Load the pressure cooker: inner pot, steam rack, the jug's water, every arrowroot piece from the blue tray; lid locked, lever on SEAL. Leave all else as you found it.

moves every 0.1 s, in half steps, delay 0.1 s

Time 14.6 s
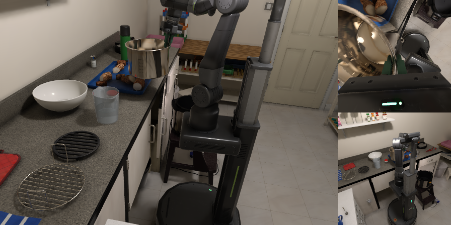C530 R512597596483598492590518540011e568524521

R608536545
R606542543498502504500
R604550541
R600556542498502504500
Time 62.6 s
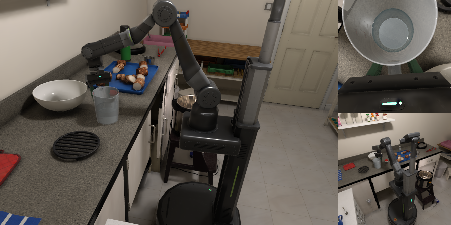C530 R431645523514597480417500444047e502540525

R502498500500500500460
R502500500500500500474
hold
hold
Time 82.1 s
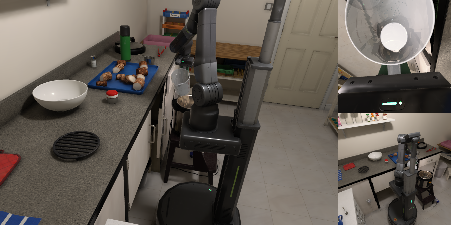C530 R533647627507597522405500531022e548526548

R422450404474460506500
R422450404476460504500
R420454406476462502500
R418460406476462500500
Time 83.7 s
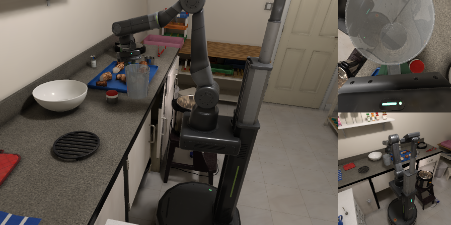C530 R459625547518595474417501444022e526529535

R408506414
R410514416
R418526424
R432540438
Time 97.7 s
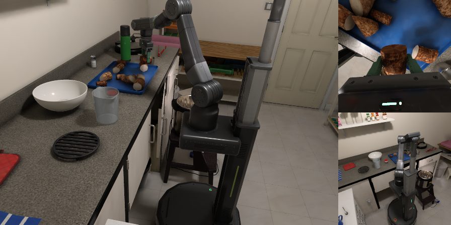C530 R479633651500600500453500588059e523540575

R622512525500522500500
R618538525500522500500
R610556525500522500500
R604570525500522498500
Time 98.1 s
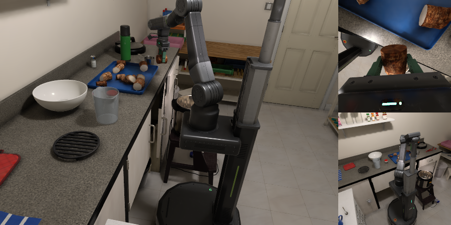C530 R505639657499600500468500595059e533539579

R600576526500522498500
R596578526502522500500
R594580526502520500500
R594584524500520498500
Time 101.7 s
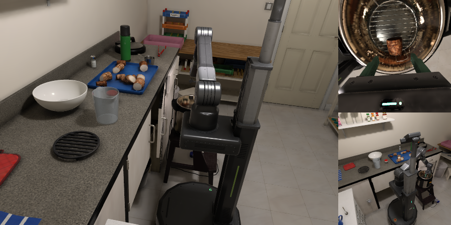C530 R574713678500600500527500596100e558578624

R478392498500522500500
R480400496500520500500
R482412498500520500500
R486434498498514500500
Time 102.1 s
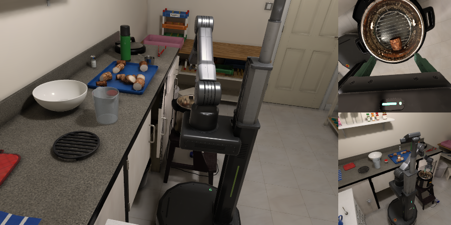C530 R570691678500600500543500590100e556563614

R490456498498510500500
R496478500
R498492500
R500498498
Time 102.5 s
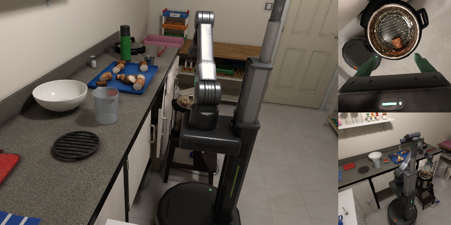C530 R568682678500600500549500587100e555560612

hold
R496496498500500500497
R482484498500502500500
R464468498502506500500
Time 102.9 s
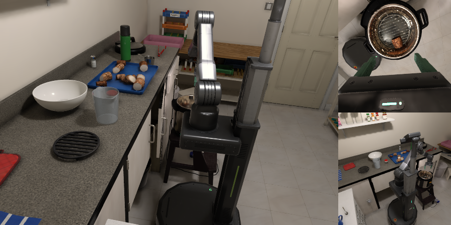C530 R568682678500600499549501587100e554559611

R442450496502510500497
R422436498500514500500
R410426498500520500497
R406420498500524500500
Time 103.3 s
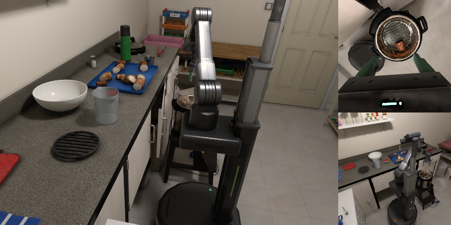C530 R553670678500600500557500582092e547553604

R404418498500528500497
R402420498500530500500
R400422498498532502500
R398424498498534502500
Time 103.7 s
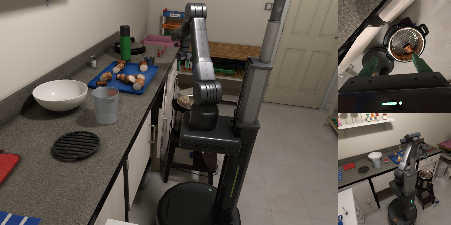C530 R532652678500600500573500568089e538548596

R396430499500536500500
R392438499500536500500
R386454499500536502500
R380470499500536502500
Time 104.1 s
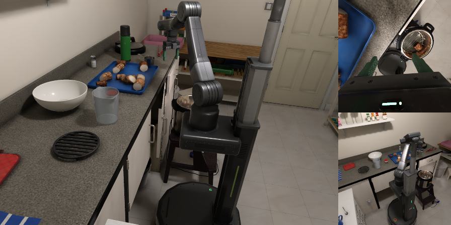C530 R508637678500600500589500545089e528549593

R378490501500534500500
R380508501500530500500
R390520501500524502500
R408524498502516502500
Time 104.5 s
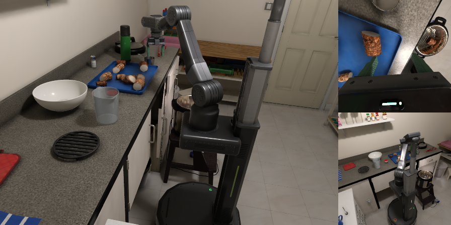C530 R481637678500600500597500522089e515558595

R434520498502510500500
R458512498500506500500
R482504498
hold
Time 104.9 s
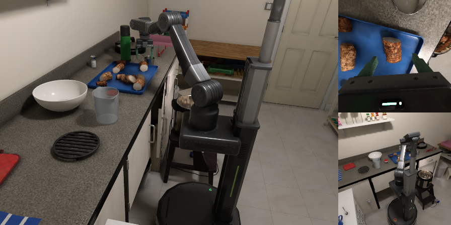C530 R467641678501600500599499515089e508563597

R502498498
R502498498
R502502498
R502522498
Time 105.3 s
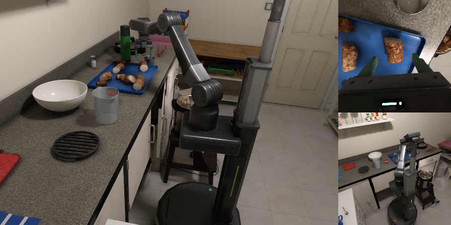C530 R467641678500600500599500515089e508563597

R504544498
R502558498
R502560496
R502550496
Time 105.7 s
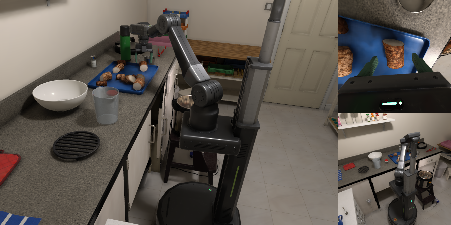C530 R467652678500600500599500515089e507566599

R502534498
R502518498
hold
hold
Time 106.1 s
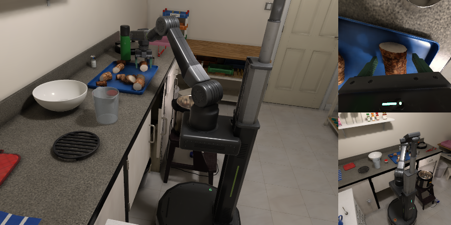C530 R467659678500600500599500515089e506568600

R502496498500500502497
hold
hold
hold
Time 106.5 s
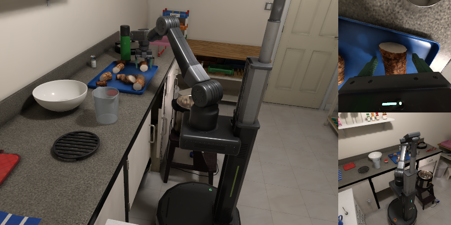C530 R467658678500600500599501515089e507568600

R502498498500500500497
hold
R502498498500500500497
hold
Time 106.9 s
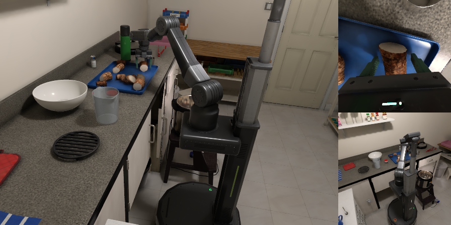C530 R467659678500600499599500515079e506568600

R502498496502500500497
hold
R502496498500500500497
hold
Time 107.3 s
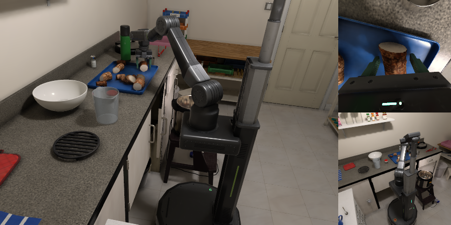C530 R467658678500600500599500515073e506568600

R502498498500500500497
hold
R502498496500500500497
R502498498
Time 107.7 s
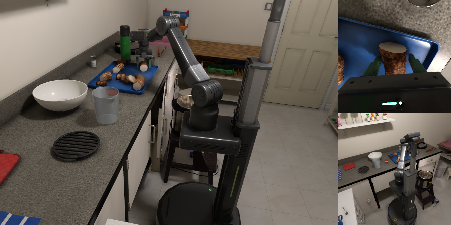C530 R467658678500600500599500515067e506568600

R502498498500500500497
hold
R502498498500500500497
hold
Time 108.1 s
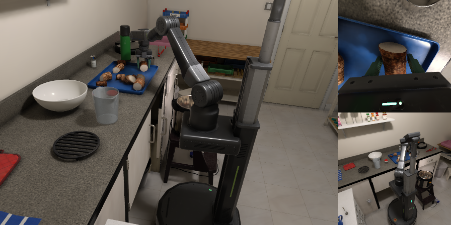C530 R467658678500600500599500515061e506568600

R502498498500500500497
hold
R502498498500500500497
hold
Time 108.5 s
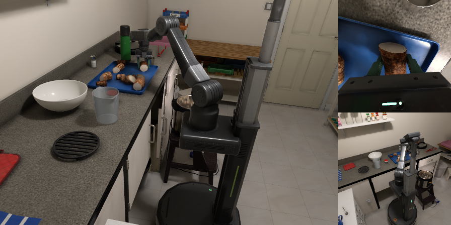C530 R467658678500600500599500515057e506568600

R502498498502500500497
hold
R502498496500500500497
hold
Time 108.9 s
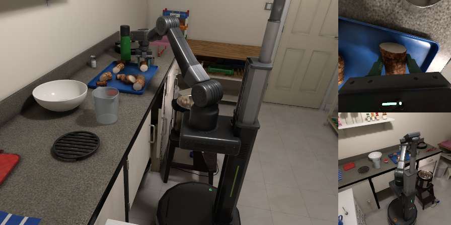C530 R467658678500600500599500515055e506568600

R502498498500500500497
hold
R502498498500500500497
R502494498
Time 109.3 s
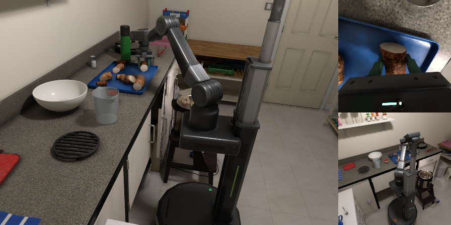C530 R467658678500600500599500515054e506568600

R502474498
R500450498
R502428496
R504416496
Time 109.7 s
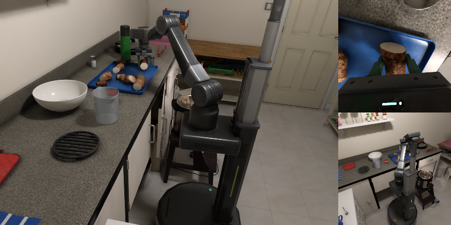C530 R467652678500600500599500515054e508565598

R518422496500502502500
R538440494500504502500
R572454490500506500500
R600462486500508500500
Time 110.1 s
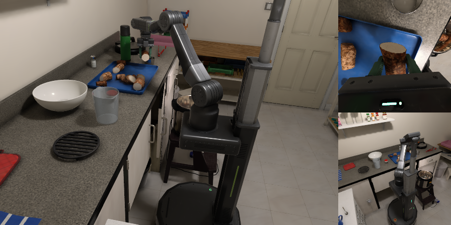C530 R473637677500600500599500513054e514557594

R618480481502508500500
R624504479502510500500
R616534481500512500500
R606560485498512500500
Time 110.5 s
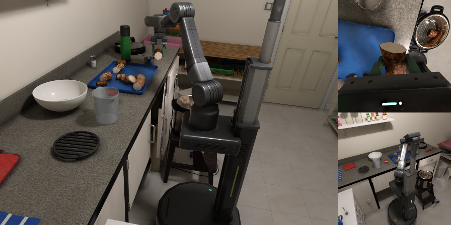C530 R499636674499600501600501506054e528547590

R596578488498512498500
R590588488500512498500
R584594488500512498500
R580596490500512500500
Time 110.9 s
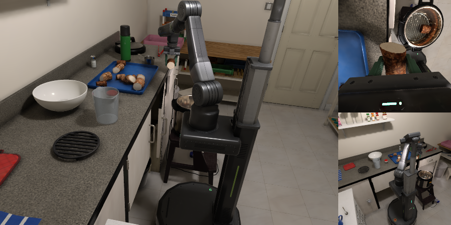C530 R520654672500600500600500497054e535548594

R578600490500510500500
R576602490500510500500
R572602490500510500500
R570604492502510498500
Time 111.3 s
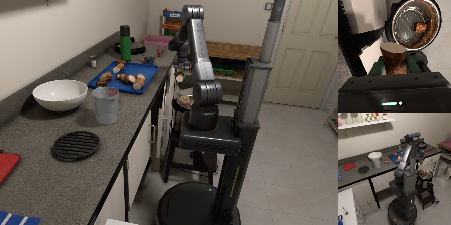C530 R537677670499600499599501488054e540556605

R566606492502508498500
R562608492500508500500
R556608492500508500500
R548608494500506500500
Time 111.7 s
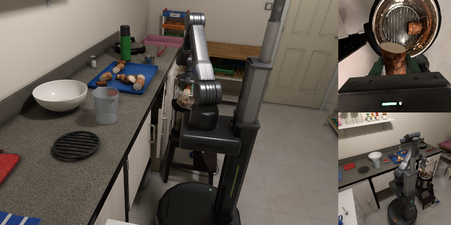C530 R551702669500600500598500482054e545569618

R528602494
R512594496
R502590498
R500590500
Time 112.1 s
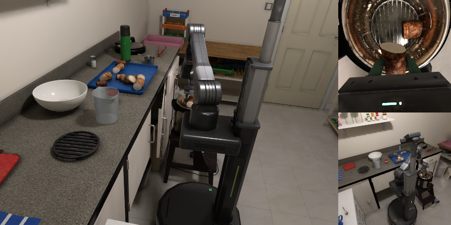C530 R557725668500600499598500480054e546586628

R498586498
R498576498
R500558498
R500540498
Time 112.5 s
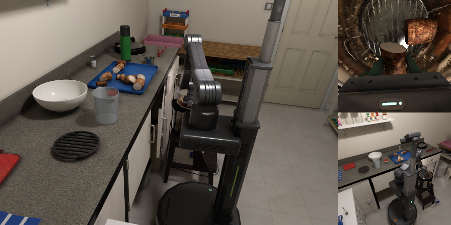C530 R557744668500600499598500480054e545601633

R500530500
R500528498502502500512
R500516498
R500502498500500500500
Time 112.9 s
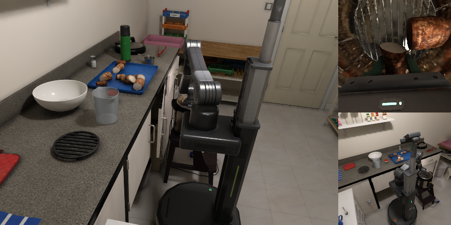C530 R557751668500600500598500479057e545606635

hold
R500494500
R500476500
R500454498
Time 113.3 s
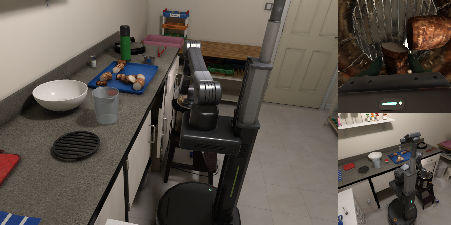C530 R557750668500600500598500480066e545605634

R500426498
R500406498500500500534
R498394500
R498390502500498500500
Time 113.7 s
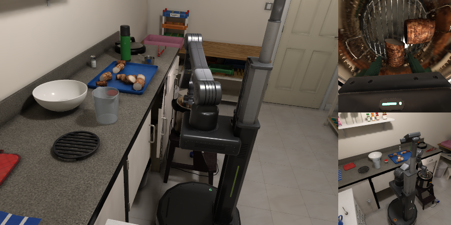C530 R557733668500600500598500480066e546588628

R498388508500496500500
R498388512498494500500
R498390516498492500500
R498392516500492500500
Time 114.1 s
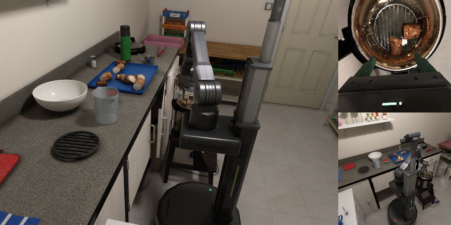C530 R556708670500600500599500483100e547570619

R498398516500492500500
R498408514500492500500
R498432510
R498454506500498500500
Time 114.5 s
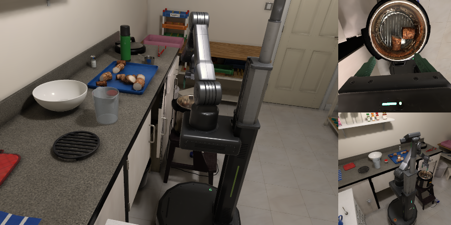C530 R556686674499600500599501489100e549559610

R500478502
hold
hold
hold
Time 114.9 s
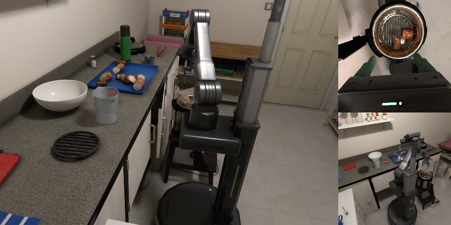C530 R556682675499600500599501489100e549558609

hold
hold
R498500498
hold
